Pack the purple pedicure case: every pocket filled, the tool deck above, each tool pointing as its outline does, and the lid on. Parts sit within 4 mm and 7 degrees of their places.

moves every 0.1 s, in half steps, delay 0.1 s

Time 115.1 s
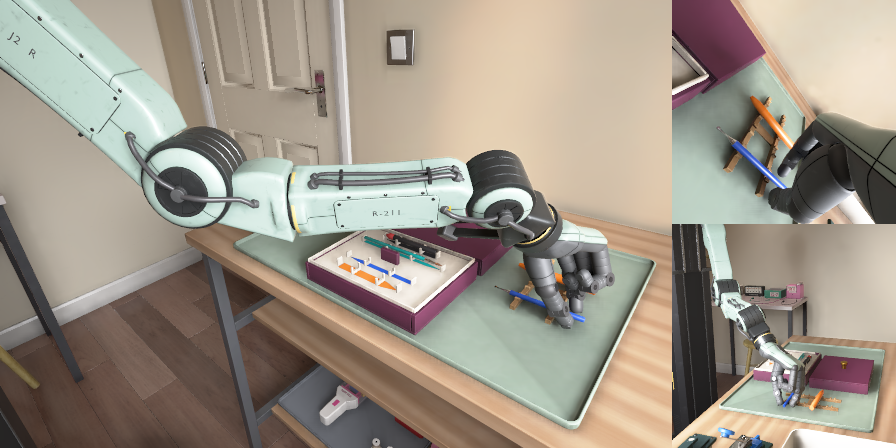C526 R578599368528594479576492565007t519537649i521575650m508553589r487549579e456539363

hold
Rt500505500i500495500
Rt500504500i500495500
Rt500504500i501495500
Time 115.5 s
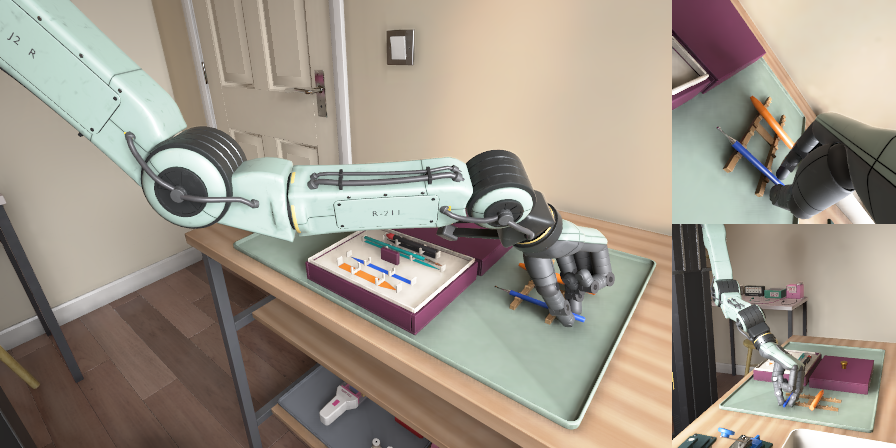C526 R578599368528594479576492565000t519542649i521570650m508553589r487549579e456539363

Rt501500500
Rt501504498i501495498m500500499r500500499
Rt501507497i501493497m500500496r500500496
Rt500507498
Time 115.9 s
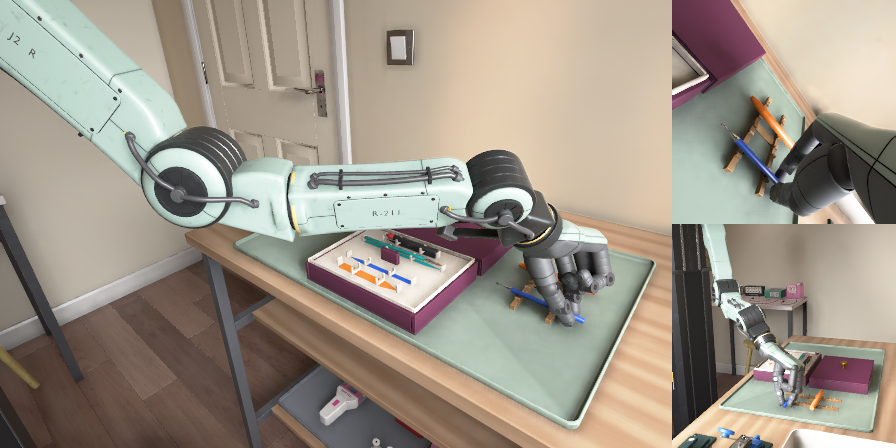C526 R578599368528594479576492565000t520543649i522567651m508553589r487549579e456539363

Rt500507498m500500496r500500496
Rm500500496r500500497
Rm500500496r500500497
R500498500m500500496r500501497
